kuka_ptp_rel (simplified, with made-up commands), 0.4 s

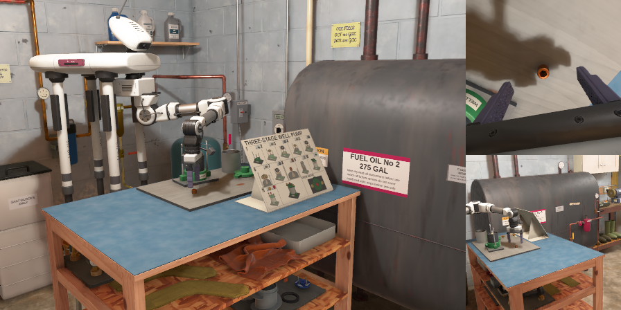R joints -6 97 96 105 85 82 78, 583 -357 63, 0 0 -100, 6 -100 0, 96. Torso joints 673. Base. Camera 1122 -1962 542, -22 95 -21, 97 22 -1

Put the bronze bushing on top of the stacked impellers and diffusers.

PTP_REL {A1 0.15, A2 -0.63, A3 0.78, A4 -0.20, A5 0.77, A6 -0.57, A7 0.02}
GRIP(56.2)
